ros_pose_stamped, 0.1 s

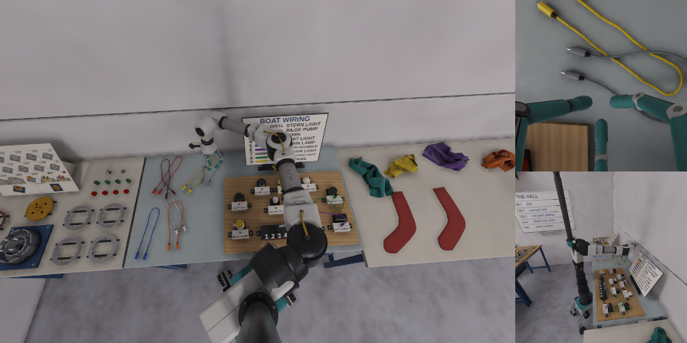R 644 -168 79, -8 14 -99, 46 -87 -16, 24, tips 0 -19 200, 16 9 200, -16 10 200. Base. Camera 34 -45 1105, 38 -27 -89, -59 -81 0
pose: {position: {x: 0.6438, y: -0.1679, z: 0.0794}, orientation: {x: -0.967, y: -0.242, z: 0.021, w: 0.079}}
gripper: {position: 0.0245}
thumb: {thumb_x: 0.0000, thumb_y: -0.0188, thumb_z: 0.1999}
index: {index_x: 0.0163, index_y: 0.0092, index_z: 0.2000}
middle: {middle_x: -0.0157, middle_y: 0.0095, middle_z: 0.1998}
base: {forward: 0.0000, left: 0.0000, turn_left: 0.000}

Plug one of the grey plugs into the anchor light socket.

pose: {position: {x: 0.6434, y: -0.1673, z: 0.0697}, orientation: {x: -0.966, y: -0.245, z: 0.021, w: 0.083}}
gripper: {position: 0.0243}
thumb: {thumb_x: 0.0000, thumb_y: -0.0192, thumb_z: 0.1999}
index: {index_x: 0.0163, index_y: 0.0090, index_z: 0.1999}
middle: {middle_x: -0.0154, middle_y: 0.0095, middle_z: 0.1999}
base: {forward: 0.0001, left: -0.0001, turn_left: 0.000}
